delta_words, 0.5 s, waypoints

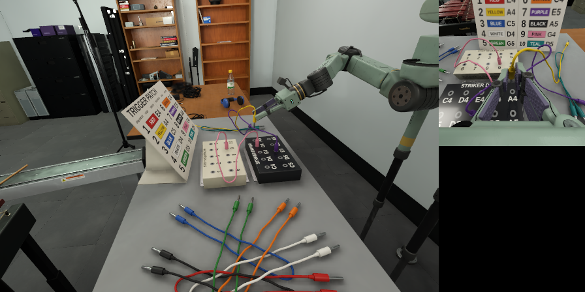R 136 293 748, -88 48 -5, -5 2 100, 13. Base. Camera 447, -3 49 87, 100 6 0

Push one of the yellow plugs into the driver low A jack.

R right 1 down 27 tipaway 1 ccw 1 close 12 B500500500
